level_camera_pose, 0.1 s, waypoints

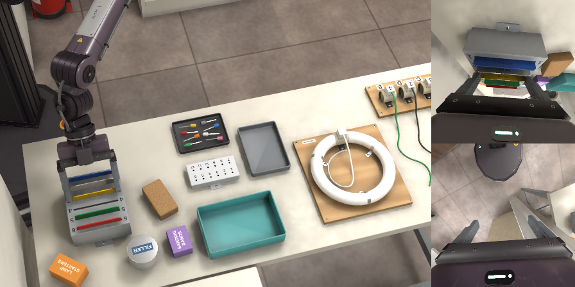R -703 1133 912, 0 100 0, 100 0 -9, 110. L -251 1316 726, 16 77 -61, 97 0 25, 99. Base. Camera 1395, 2 84 55, 100 -2 0
R324783478500600500600500491110 L437829432516577439597500525099 B500500500

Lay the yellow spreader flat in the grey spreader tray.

L437820432516578439597500525090 B501500500
